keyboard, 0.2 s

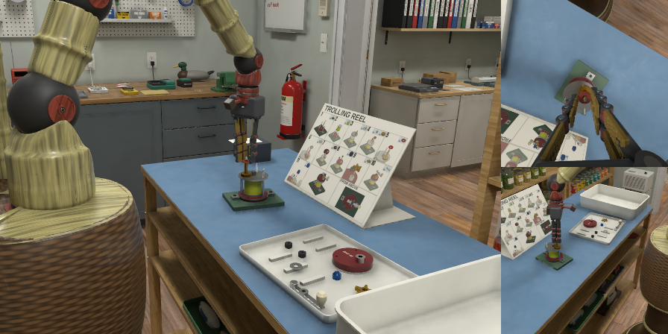R -4 402 1385, 0 100 1, -81 -1 58, 25. Camera 553, 1 30 95, 100 -2 0

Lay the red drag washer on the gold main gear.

> f2 s1 x6
